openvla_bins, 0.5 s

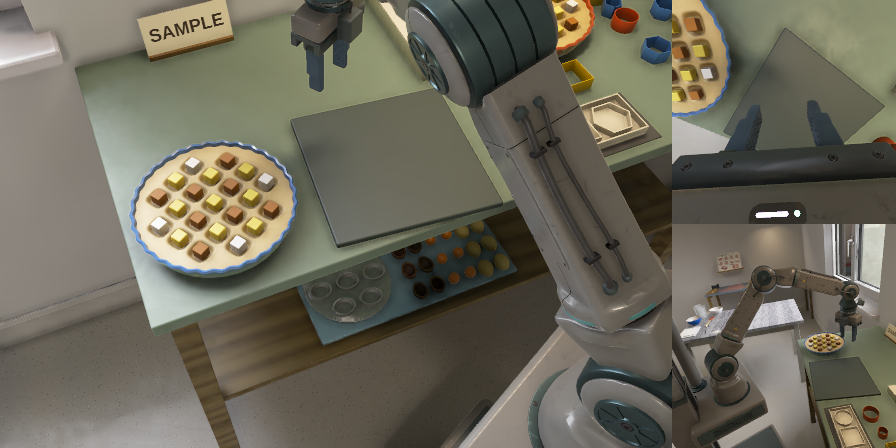R -11 -223 979, -1 58 81, 55 -67 49, 50. Camera 829, 1 -58 -81

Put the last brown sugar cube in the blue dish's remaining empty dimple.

done
